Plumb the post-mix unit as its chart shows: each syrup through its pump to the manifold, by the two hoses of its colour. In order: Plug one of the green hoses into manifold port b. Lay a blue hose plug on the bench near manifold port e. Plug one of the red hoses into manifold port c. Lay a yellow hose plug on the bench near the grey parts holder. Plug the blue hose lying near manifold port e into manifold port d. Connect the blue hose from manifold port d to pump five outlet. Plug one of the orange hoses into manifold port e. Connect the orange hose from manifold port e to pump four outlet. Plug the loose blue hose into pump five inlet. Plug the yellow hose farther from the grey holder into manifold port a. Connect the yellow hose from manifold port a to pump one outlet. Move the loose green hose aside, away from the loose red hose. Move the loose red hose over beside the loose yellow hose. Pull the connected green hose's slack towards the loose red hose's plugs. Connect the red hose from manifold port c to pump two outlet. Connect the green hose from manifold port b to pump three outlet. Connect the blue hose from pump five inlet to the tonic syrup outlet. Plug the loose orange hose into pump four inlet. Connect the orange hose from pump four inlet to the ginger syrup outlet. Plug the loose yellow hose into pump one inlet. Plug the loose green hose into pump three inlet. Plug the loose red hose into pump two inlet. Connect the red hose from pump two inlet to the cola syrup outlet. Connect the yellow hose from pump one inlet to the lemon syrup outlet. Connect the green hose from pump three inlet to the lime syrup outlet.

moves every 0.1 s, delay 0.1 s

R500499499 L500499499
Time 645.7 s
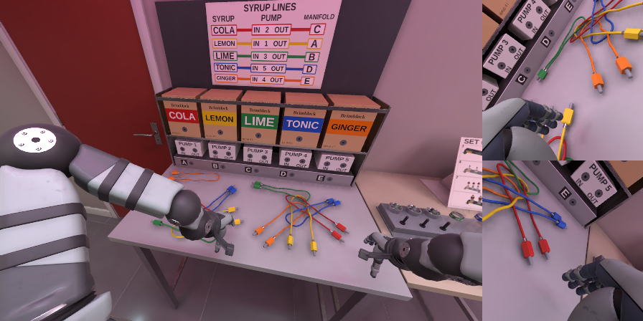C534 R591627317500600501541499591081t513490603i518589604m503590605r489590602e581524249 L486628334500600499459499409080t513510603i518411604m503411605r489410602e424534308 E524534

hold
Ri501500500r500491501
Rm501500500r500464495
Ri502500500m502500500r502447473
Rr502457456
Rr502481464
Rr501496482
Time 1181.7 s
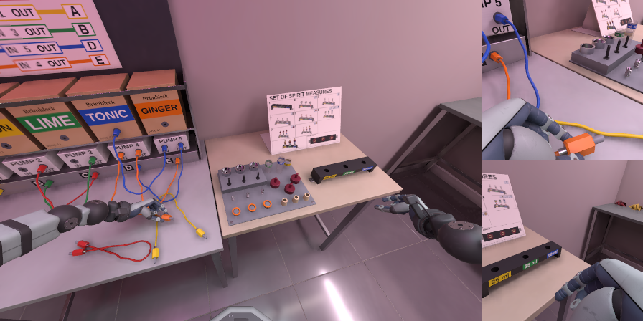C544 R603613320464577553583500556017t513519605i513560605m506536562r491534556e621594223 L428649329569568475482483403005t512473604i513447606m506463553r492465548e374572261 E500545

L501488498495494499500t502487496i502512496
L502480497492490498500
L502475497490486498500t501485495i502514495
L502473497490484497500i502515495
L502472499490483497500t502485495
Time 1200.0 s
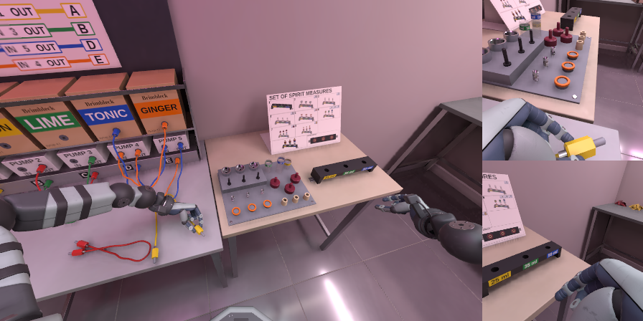C544 R603612320464577553583500556017t513519605i513560605m506536562r491534556e621594223 L460648319545566440436476427007t512475604i514449605m505462553r492464547e388568284 E500545

hold
L500499500
hold
Lt504485495
hold
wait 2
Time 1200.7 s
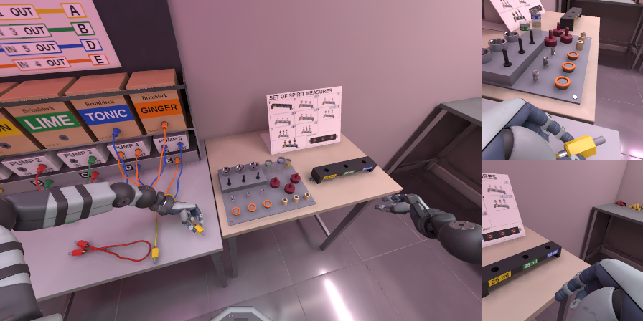C544 R603612320464577553583500556017t513519605i513560605m506536562r491534556e621594223 L460648319545566440436476427006t513475604i514449605m505462553r492464547e388568285 E500545

hold
hold
L501489492503498499500
L502477485504497498500
L501466481504495496500
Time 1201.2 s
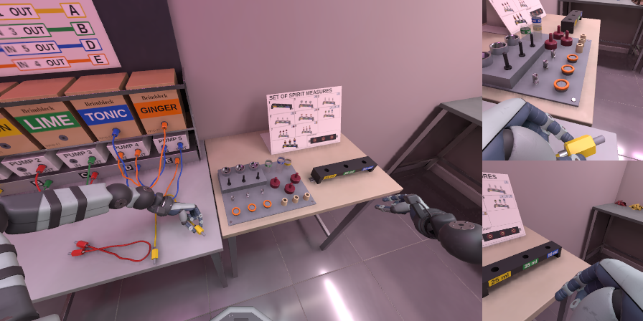C544 R603613320464577553583500556017t513519605i513560605m506536562r491534556e621594222 L461645317546567442437479425006t513475604i514449605m505462553r492464547e387567282 E500545

L499460479503493494500
L496458482500492493500
L493458486496492491500
L490457490493491490500
L487458492491490489500t503482494i502516494
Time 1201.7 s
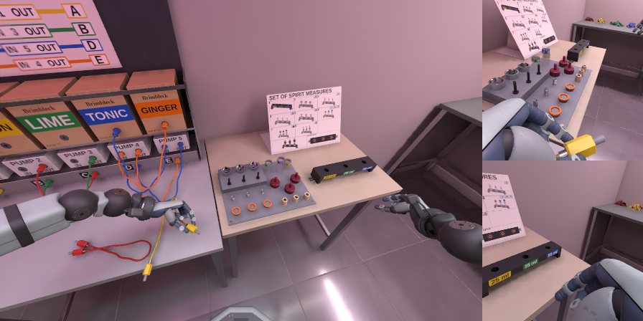C544 R603612320464577553583500556017t513519605i513560605m506536562r491534556e621594223 L460624309562560450447486417006t514475604i514449605m505462553r492464547e376566263 E500545

L485458493490489487500t503479492i503519492
L485458494489489487500t503476490i503522490
L484458495489488488500t502483494i499516493
L483458496491487488500t505487496i495514494e498522469
L482458496492486489500t507487496i499513495
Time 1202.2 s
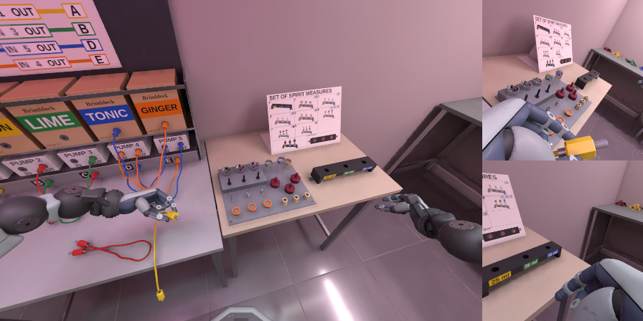C544 R603612320464577553583500556017t513519605i513560605m506536562r491534556e622594223 L452600307583535457462479410006t511474604i514449605m505462553r492464547e371577243 E500545

L481459497492486491500
L481459498493485492500t502485495
L481459499493484492500
L480459500493483492500
L480459500494483492500
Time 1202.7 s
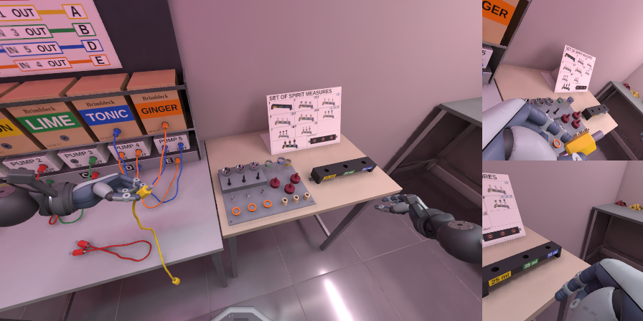C544 R603613321464577553583500556017t513519605i513560605m506536562r491534556e622594223 L442578308597515480485471406006t515475604i513449605m506462553r492464547e372588231 E500545

L480460499495483493500
L480460499496483493500t501483494i503516494
L480459500499484493500t501479493i503519492
L480459500501485493500t501481493i502518492
L479460500504486494500t501486496i501513495
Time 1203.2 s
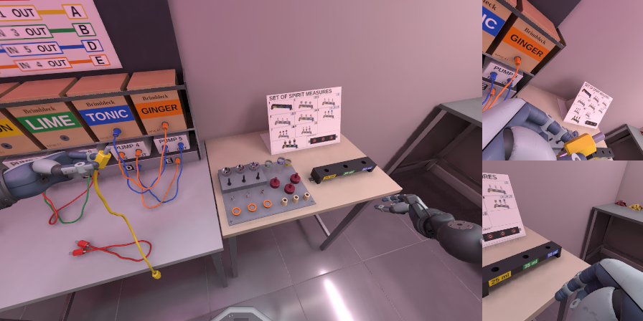C544 R603613321464577553583500556017t513519605i513560605m506536562r491534556e622594223 L431556309599502511511465407006t514474604i513449605m506462553r492464547e372590229 E500545

L479460501506487495500
L479460501508487496500
L479460501509488497500e498488501
L479460501510489498500
L480462501509489498500
